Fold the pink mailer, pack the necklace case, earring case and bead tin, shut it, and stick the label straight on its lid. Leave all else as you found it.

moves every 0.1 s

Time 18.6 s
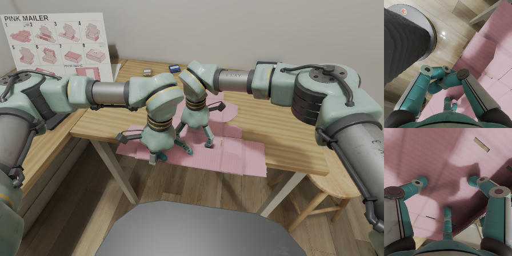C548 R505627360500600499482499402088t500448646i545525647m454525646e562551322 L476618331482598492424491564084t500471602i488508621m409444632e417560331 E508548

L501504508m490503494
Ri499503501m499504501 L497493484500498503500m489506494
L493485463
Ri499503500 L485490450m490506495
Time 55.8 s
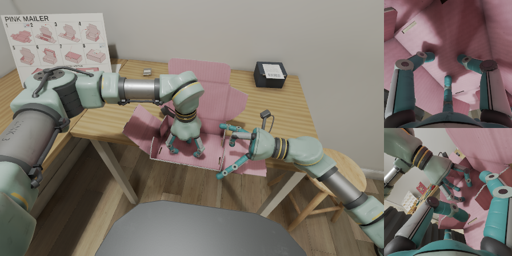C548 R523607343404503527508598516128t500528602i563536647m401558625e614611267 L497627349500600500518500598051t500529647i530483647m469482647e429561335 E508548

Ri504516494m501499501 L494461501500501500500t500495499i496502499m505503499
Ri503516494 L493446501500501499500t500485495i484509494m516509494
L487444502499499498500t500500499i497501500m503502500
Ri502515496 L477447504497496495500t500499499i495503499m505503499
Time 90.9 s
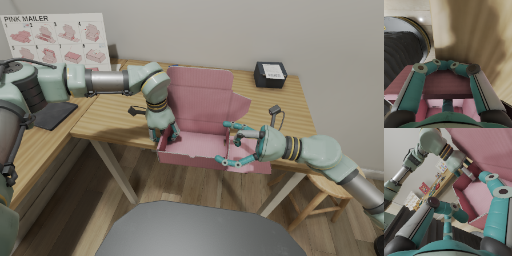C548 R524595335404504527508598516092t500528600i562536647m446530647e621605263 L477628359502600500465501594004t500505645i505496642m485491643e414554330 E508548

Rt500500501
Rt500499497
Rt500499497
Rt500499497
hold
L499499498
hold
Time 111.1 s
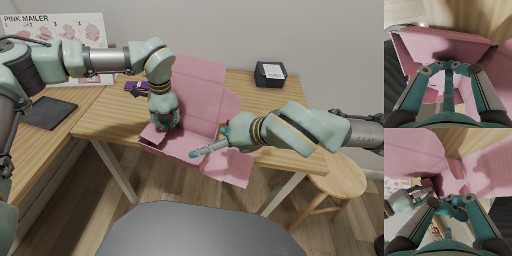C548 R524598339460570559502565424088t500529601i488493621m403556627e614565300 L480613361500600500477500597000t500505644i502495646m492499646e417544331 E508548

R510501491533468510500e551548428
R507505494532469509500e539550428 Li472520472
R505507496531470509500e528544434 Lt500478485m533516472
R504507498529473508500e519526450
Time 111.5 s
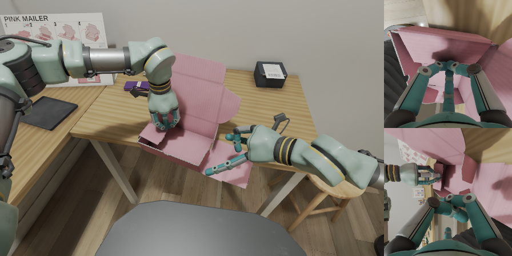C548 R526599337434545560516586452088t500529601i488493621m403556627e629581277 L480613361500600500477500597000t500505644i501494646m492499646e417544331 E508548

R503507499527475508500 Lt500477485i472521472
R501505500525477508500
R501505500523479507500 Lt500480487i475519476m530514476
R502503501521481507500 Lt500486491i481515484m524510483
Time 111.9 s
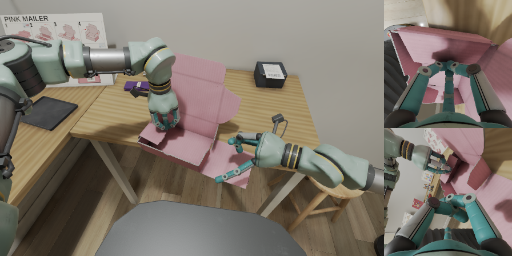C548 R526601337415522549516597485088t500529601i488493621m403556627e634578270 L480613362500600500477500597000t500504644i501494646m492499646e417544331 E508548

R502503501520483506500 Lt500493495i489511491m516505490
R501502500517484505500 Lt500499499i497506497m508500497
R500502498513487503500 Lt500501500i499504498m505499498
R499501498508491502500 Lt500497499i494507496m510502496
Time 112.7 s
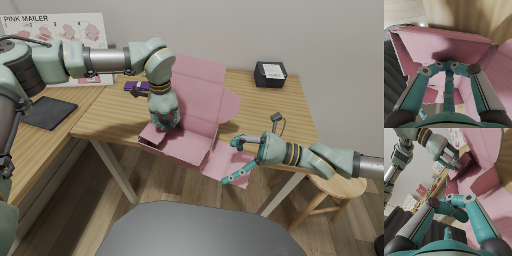C548 R527603337405505532509599512088t500529601i488493621m403556627e632567279 L480614361500600500477500597000t500504644i500494645m491499646e417544331 E508548

L499500499
hold
Lt500478486i474522473m534515472
Ri505504509
Ri511507512 Lt500484490i479519480m529512479
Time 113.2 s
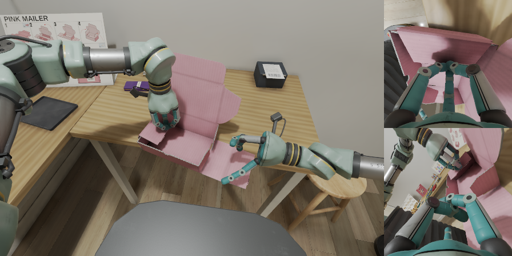C548 R527603337405505532509599512086t500529602i490494625m403556627e632567279 L480614361500600500477500597000t500503644i499493645m491499647e417544331 E508548

Ri511507512 Lt500490493i486515487m522508486
Ri513507510 Lt500496497i494510494m514503493
Ri513507510 Lt500502500i501506499m506498498
Ri514508509
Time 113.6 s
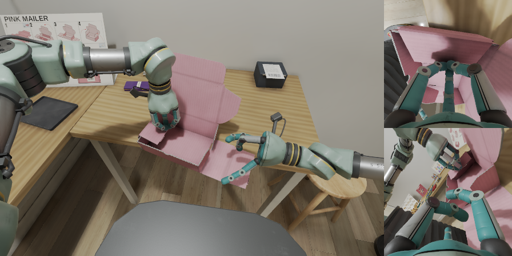C548 R527603337405505532509599512081t500529602i504502638m403556627e632567279 L480614361500600500477500597000t500505644i501493646m491499647e417544331 E508548

Ri514508508
Ri515509507 Lt500497499i495508496m510502495
Ri516509505 Lt500487493i483515486m523509485
Ri516509504 Lt500478486i473521473m532515473
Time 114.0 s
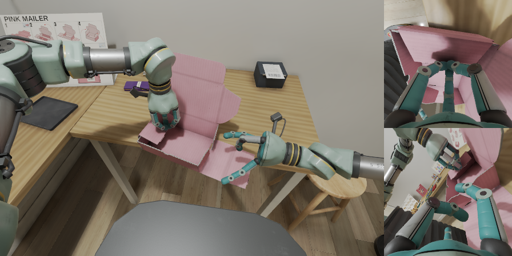C548 R527603337405505532509599512096t500529602i524514648m403556627e632567279 L480614361500600500477500597000t500505644i501494646m491499647e417544331 E508548

Ri516510503 Lt500478485i472521472m533515472
Rt500499499i517510502 Lt500478485
Rt500499498i517510501
Rt500499497i517510499 Lt500479486m534514472
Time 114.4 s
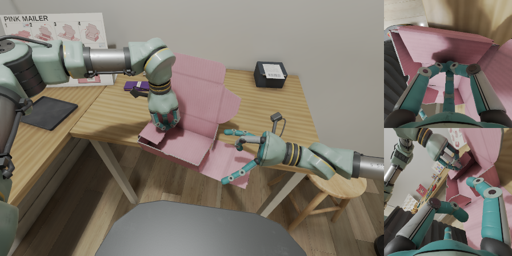C548 R527603337405505532509599512112t500528601i545526650m403556627e632567279 L480614361500600500477500597000t500503643i498493645m491500646e417544331 E508548

Rt500499497i517509498 Lt500479486i475523473m534515472
R494499501i515508497
R484499506501499500500i511506497 Lt500484490i480520480m529511479
R474499510502499500500 Lt500490494i487515488m522507486
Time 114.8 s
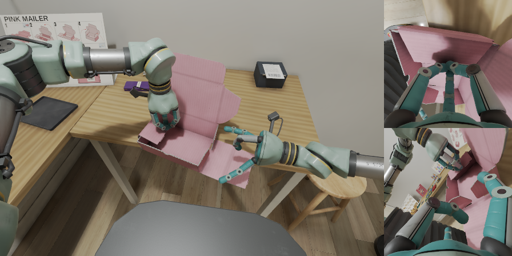C548 R525603337405505531509599512123t500527598i560534648m403556627e631568280 L480614361500600500477500597000t500503644i498493645m491500647e417544331 E508548

R469499512 Lt500496498i495511495m514502493
R472502510502500500500t500501502 Lt500502500i502507499m506498498
R480506505t500501504 Lt500502500i502507499m506498498
R489510501 Li501507498
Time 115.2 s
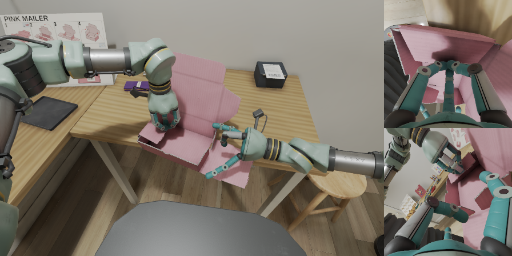C548 R516604341405505531509599514126t500528600i563536647m403556627e625572287 L480614361500600500477500597000t500506644i502493646m490498647e417544331 E508548

R494512497501501499500
R495511495502503499500 Lt500492496i489511491m517505490
R492510494503506499500 Lt500482489i478518480m528512479
R490509493503509500500i499502500 Lt500477485i472521472m533515471
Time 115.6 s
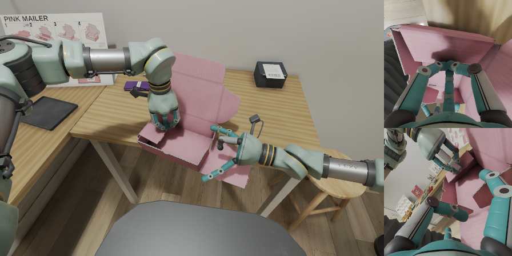C548 R514607340406505534511598516126t500528602i565533646m403556627e624578285 L480614361500600500477500597000t500505644i501494645m491499646e417544331 E508548

R488509493502511500500i497506500 Lm533515472
R489509493501511500500i495510500 Li474521473
R490507495498509501500i495512499 Li475522474m534514472
R493505497495507503500i496513499 Lt500481487i478521477m532512475
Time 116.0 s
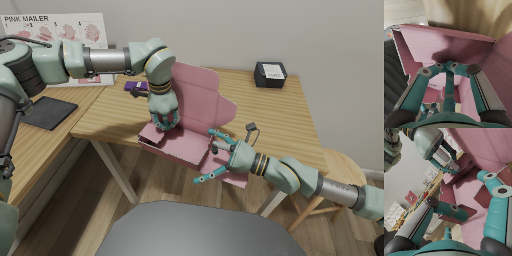C548 R510609339411503545513597518124t500528602i561533647m403556627e621596276 L480614362500600500477500597000t500503643i498493644m491501646e417544332 E508548

R496503499493504504500i499515498 Lt500487492i485517485m525508483
R498503500492502503500i503516496 Lt500494496i493513492m517504490
Ri505518495 Lt500500499i501509498m509499497
Ri507519494 Lt500502500i503507499m506497498
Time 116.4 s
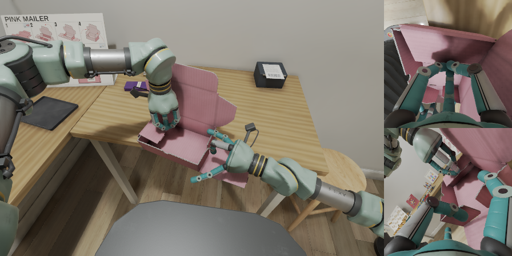C548 R509609340412503548511598514125t500528602i562533647m403556627e619601273 L480614362500600500477500597000t500505644i501493645m490499647e417544332 E508548

Ri509519493 Lm506497498
R500506499i509519493 Lt500501500m506498498
hold
Ri507519494 Lt500503502i504503501m503497501
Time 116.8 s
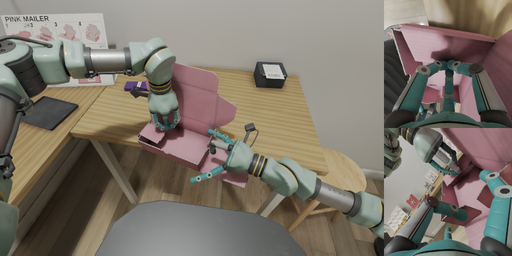C548 R509609339412503547511598515126t500528602i564534646m403556627e619602273 L480614362500600500477500597000t500507644i503494645m490498647e418544332 E508548

Ri502509498m508495508 Lt500504502
Ri500504500m514492512 Lt500503502
Ri499504500m515492512 Lt500501501i501502500m503500499
Ri498510499m515491510 Li500502500m503501499
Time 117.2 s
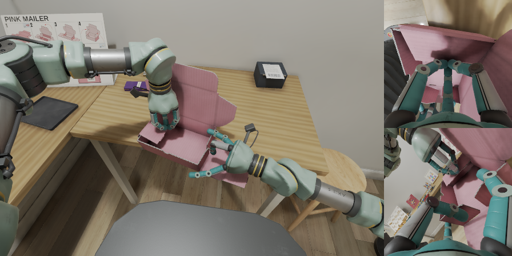C548 R509609339412503548511599513113t500528602i563529647m417548639e619602273 L480614362500600500477500597001t500508645i506495646m492495648e417544332 E508548

Ri500515498m513492507 Lt500502501i501501500m503501499
Ri503517497m511494505 Lt500496497i491507493m513507491
Rt500499497i506518496m509495504 Lt500486491i479514483m525514481
Ri508519494m508495502 Lt500478485i471518473m532518470
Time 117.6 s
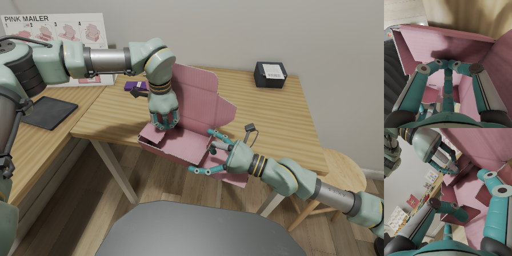C548 R509609339412503548511598514104t500528601i564531647m430541645e619602273 L480614362500600500477500597000t500507644i505497645m494498646e417544332 E508548

Rt500499497i509520494m507496502 Lt500479486m531517472
Rt500499497i508519493m507496501
Rm509495502 Lm532517472
Rm510494502
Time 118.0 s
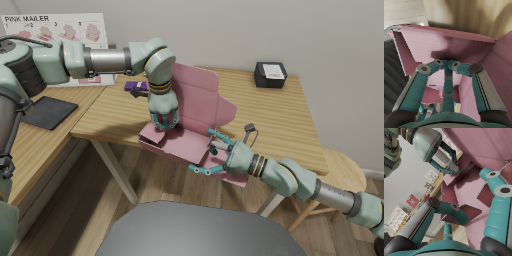C548 R509609339412503547511598514102t500527597i567533646m434538646e619602273 L480614362500600500477500597000t500507644i504497645m494498646e418544332 E508548

Rt500500501i505517495m512493503
Ri503516496m514493503 Li472516475
Ri501515498m516493503
Rt500501501i494504501m498502499 Lt500482489i474515478m529515475
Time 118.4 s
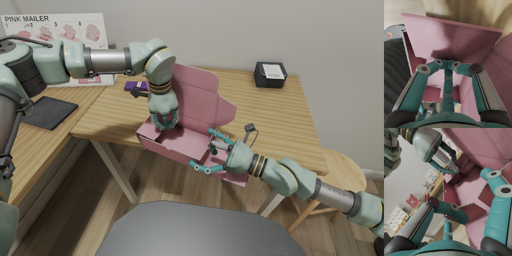C548 R509609339412503547511598514095t500527598i567533646m444532648e619601273 L480614362500600500477500597000t500507644i504497645m495498646e418544332 E508548

Rt500501502i490507502m490506498 Lt500481487i473516476m530516473
Ri489509502m486509496 Lt500479487i472516475m531517472
Ri491510501
Rt500499498i494512500m500500499
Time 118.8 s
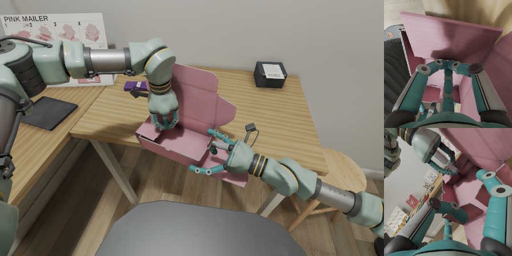C548 R510609340412503548511598514102t500528600i562530648m430541645e619601272 L480614362500600500477500597000t500506644i504497645m494498646e417544332 E508548

Rt500499497i498514497m505497501
Ri502516496m506496502 Lt500482488i475515478m529516475
Ri504517495 L499497499t500486490i479513482m524514479
Ri506518494 L498485498t500494494i488508489m515508487
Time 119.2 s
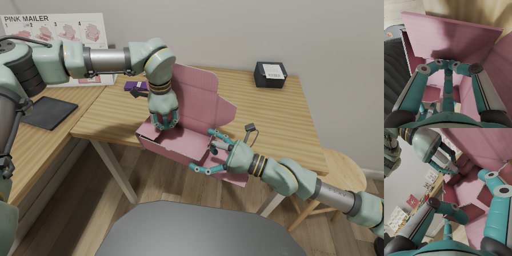C548 R509609339412503548511598514099t500527597i564532646m436537646e619601272 L480614362500600500477500597000t500507644i505497645m494498646e417544332 E508548

Ri507518494 L496472498t500510500i507498498m495497497
Rt500500501i507518495 L489467502498502495500t500521502i520490501m481489500
Ri503517497 L480472507495503489500t500520503i521489503m480488502
Ri501515498m502499500 L467484515492505480500t500512502i515491503m485491502
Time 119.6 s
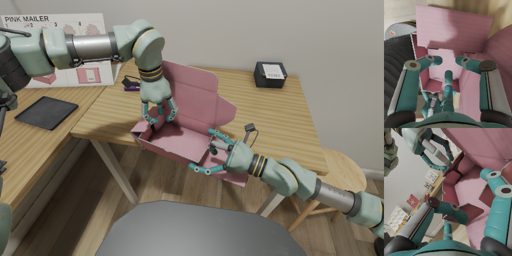C548 R509609339412503547511598514101t500527598i567534646m436537646e619602273 L476604363507600497480504598036t500527646i522489646m478489646e413540330 E508548

Rt500501501i499514499m503499501 L457494520489506474500i506496501m494496501
Rt500501502i497513500 L450501524488506470500
Rt500501502i497513500m504499502 L449503525488506469500i500499500m500499500
Ri496513499 L453508523489506470500t500499500
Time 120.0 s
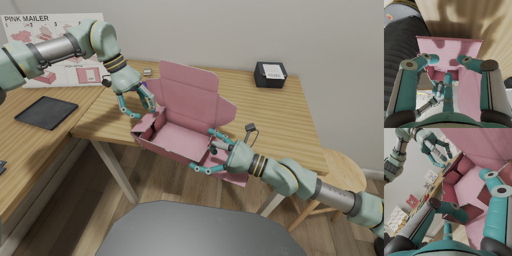C548 R510609340412503548511598514100t500528600i566533648m437536647e620601272 L461604370540590481492524597042t500529646i525486646m475487647e399547323 E508548

Rt500499498i496513498m504500501 L458514520489506471500i499500500m501500500
Rt500499497i496513496 L466523516490504475500
Ri499514495m504501499 L473530513491502478500i499500500m501500500
L481529508494501483500m501500500
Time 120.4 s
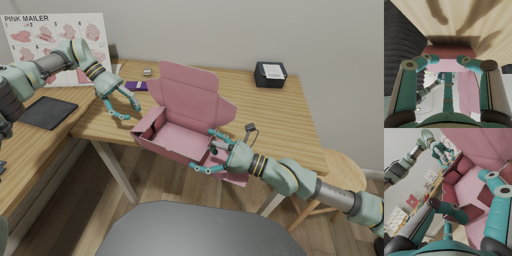C548 R509609339412503547511598514097t500527597i564532646m439536647e620601272 L450611376564571469505536593040t500528646i524486646m476486646e402557324 E508548

L487523505496500488500
L491519502496501492500
L494516501496500494500
L498510501498500495500e548519516
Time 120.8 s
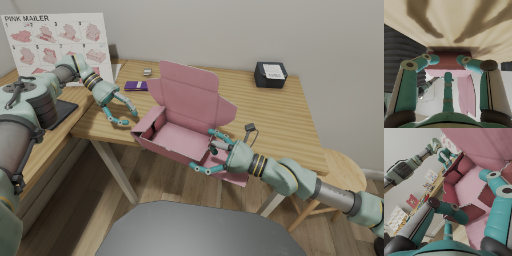C548 R509609339412503547511598514097t500527597i564532645m439537646e620601273 L446618377571561465509540591040t500528646i524486646m476487646e414565329 E508548

Le531512509
L501499499
hold
hold
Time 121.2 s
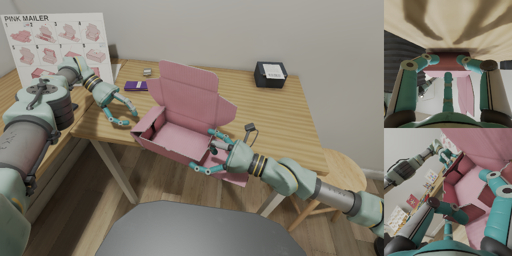C548 R509609339412503547511598514097t500527597i564532645m439537646e620601273 L446619378572560466510540591040t500528646i524486646m476487646e422568331 E508548

L507501493499500500500e480498494
R501506499 L516502490499500499500
R501507499 L522499487499500497500
L525494487498500495500
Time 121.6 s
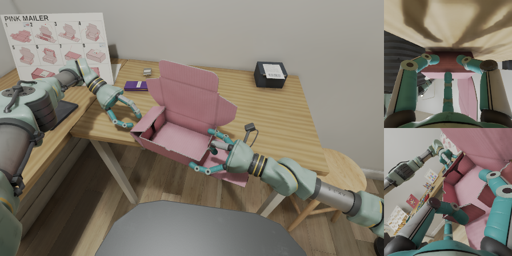C548 R509609339412503547511598514097t500527597i564532645m439536646e620601273 L451619375573558465511541591040t500528646i524486646m476487646e413567328 E508548

L526490487498500495500
L528489487
L528490486499500498500
L525492487499499497500
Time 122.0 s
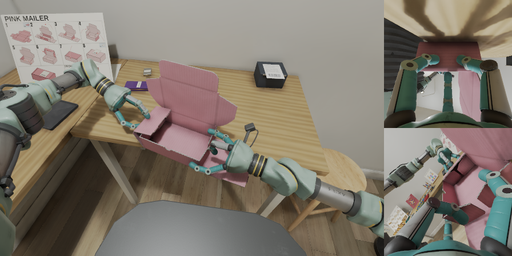C548 R509609340412503547511598514097t500527597i564532645m439536646e620601273 L460616371575555464513542590040t500528646i524486646m476486646e406567325 E508548

L520494489497499493500
L513498493495499489500
L509499496495500489500i499500501
L506500497497500492500i499499500m501501499
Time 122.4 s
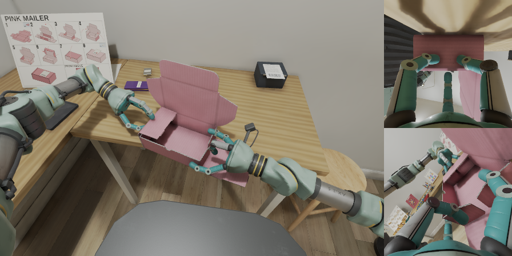C548 R509609340412503548511598514097t500527597i564532645m439536646e620601273 L465615369581545462517545588040t500528646i525487646m476486646e406570324 E508548

L504499498t500497499i495502499m505503498
Lt500493498i491504497m509505497
R501506498 Lt500492497i489505496m510506496
Lt500503501i501498501m496497502
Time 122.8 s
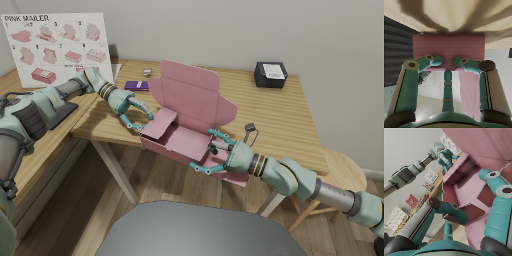C548 R509609340412503548511598515097t500527597i564532645m439536646e620601273 L465615369582543462518545588026t500522644i519490644m483490644e407571324 E508548

Lt500506503i504496503m493496503
Lt500507503i506495503m492495503
Ri493507503m502497501 Lt500505502i505495503m497498501
Ri488508504m503495501 Li505495503
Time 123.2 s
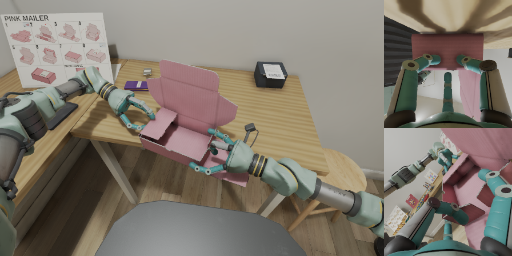C548 R510609340412503548511598514096t500527597i564530646m439535646e620601273 L465615369582543462518545588040t500529647i523487646m476486647e407571324 E508548

Rt500500501i487508504m505494502 Lm501501500
Ri491510503m506495502 Lt500499500
Rt500500501i499515499m508498502 Lt500498499
Ri506519496m508501502 Lt500498499
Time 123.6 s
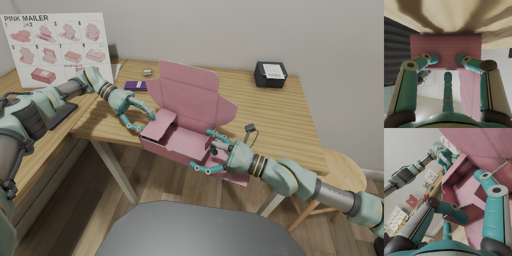C548 R510610339412503548511598514090t500527598i559527650m441532647e620601272 L465615369582543462518545588042t500529647i525485648m476486647e406571324 E508548

Lt500498499i501499500
Lt500498500
Li500499500
hold
Li498502499
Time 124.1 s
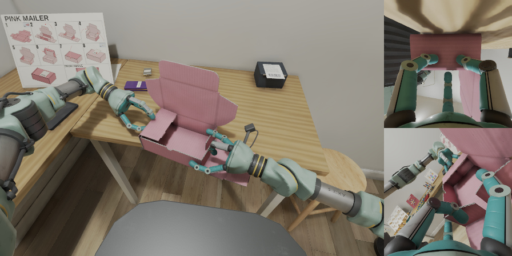C548 R509609339412503547511598514091t500527598i562529649m444533648e620601273 L465615369582543462517545588040t500527647i525485647m476487647e407571324 E508548

hold
Lt500499499
hold
L502498498500501502500t500491500i492505500m508505500
L502497498502501505500t500489500i489506500m511506500
L502496497503500508500t500491500i492504499m505503499
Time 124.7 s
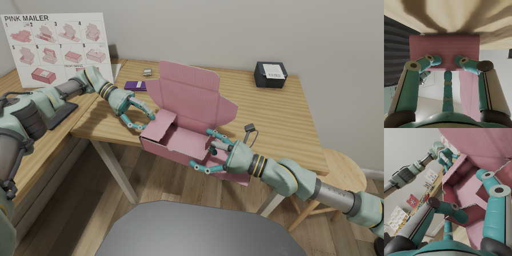C548 R509609339412503547511598514091t500527598i562529649m444533648e620601273 L465615369582544462517545588031t500524647i520488647m480488647e406571324 E508548

L503495497504500509500t500496497i495503496m507505495
L503495497504499509500
L503494497505500509500t500493498i494504498m511506496
L502495497505499510500t500494499
